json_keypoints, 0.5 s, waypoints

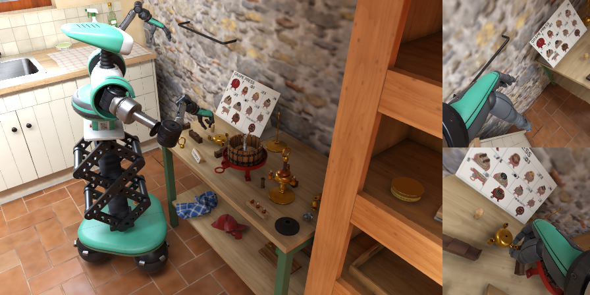R 510 -78 866, 14 -4 -99, 97 19 13, 2, tips 15 35 124, 16 60 125, 7 43 74, -10 40 66, -22 39 59. L 377 461 1193, 0 0 -100, -100 0 0, 96, tips 15 12 123, 21 -106 124, 4 -106 125, -13 -107 122, -28 -104 102. Base. Camera 40 -1794 1889, 25 80 -55, 95 -31 -1
{"right": {"points": [492.6, -73.2, 984.8, 498.8, -80.4, 864.7, 520.3, -76.3, 867.6], "thumb": [15.3, 34.6, 124.1], "index": [15.8, 59.9, 124.9], "middle": [6.7, 43.4, 73.7], "ring": [-9.8, 40.1, 65.9], "little": [-21.5, 38.7, 59.2]}, "left": {"points": [377.6, 461.5, 1312.5, 319.3, 461.3, 1192.7, 435.3, 461.3, 1192.4], "thumb": [15.0, 12.0, 123.1], "index": [21.1, -105.7, 124.2], "middle": [4.0, -106.2, 125.3], "ring": [-12.6, -106.9, 121.5], "little": [-28.2, -104.4, 102.2]}, "base": [0.0, 0.0, 0.000]}

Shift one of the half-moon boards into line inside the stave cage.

{"right": {"points": [541.8, -172.9, 1036.6, 547.4, -179.8, 916.6, 566.7, -175.3, 918.8], "thumb": [16.3, 45.9, 120.7], "index": [18.1, 48.2, 121.5], "middle": [6.0, 43.4, 72.0], "ring": [-9.8, 40.1, 63.4], "little": [-20.7, 39.5, 57.3]}, "left": {"points": [377.4, 461.5, 1312.3, 319.1, 461.4, 1192.4, 435.1, 461.4, 1192.1]}, "base": [-0.1, 0.1, 0.000]}
